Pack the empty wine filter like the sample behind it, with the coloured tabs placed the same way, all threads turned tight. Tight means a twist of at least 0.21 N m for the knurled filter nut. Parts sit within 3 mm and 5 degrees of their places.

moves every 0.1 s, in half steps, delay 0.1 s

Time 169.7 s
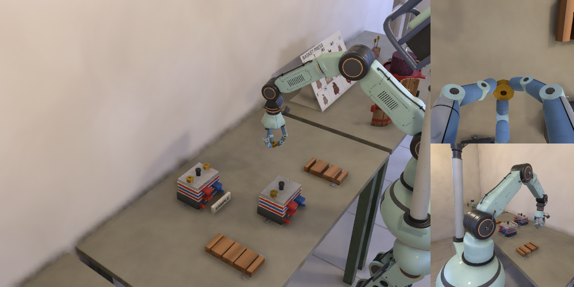C535 R558789659505600499530497405022t500483646i517509646m483510646e620682627

R515466372497442500500
R515466372497440503500
R515468372499438504500
R518472372499438504500
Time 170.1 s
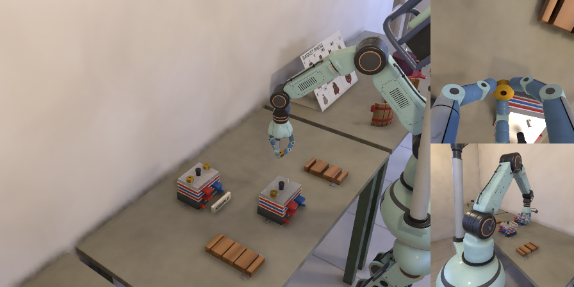C535 R561781631504600500569497428022t500483646i517510646m483510646e627669612

R516480379499438504500
R515486391499442504500
R510496421497456503500
R505502451497470503500
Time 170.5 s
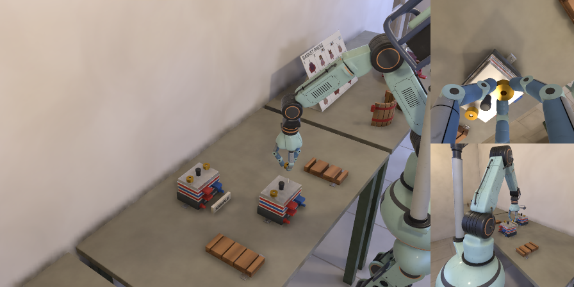C535 R565777606500600501593500464022t500483646i517510646m483510646e634662601

R500504477497486500500
hold
R500500500i483493492m516489491
R500498500500500500500
